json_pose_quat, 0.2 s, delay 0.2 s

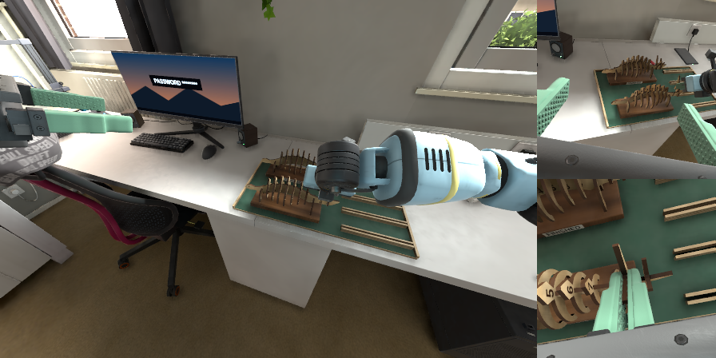R 592 -194 828, 55 -24 -80, -39 -92 1, 5. L 519 210 1083, 66 -66 -37, -71 -71 0, 110. Base. Camera 239 -7 1180, 76 -6 -65, -8 -100 0
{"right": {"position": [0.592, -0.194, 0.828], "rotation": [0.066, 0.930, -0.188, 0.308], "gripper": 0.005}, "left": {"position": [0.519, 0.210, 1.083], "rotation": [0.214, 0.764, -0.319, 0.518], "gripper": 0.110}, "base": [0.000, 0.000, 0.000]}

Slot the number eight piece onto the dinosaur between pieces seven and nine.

{"right": {"position": [0.592, -0.195, 0.816], "rotation": [0.062, 0.930, -0.189, 0.308], "gripper": 0.000}}
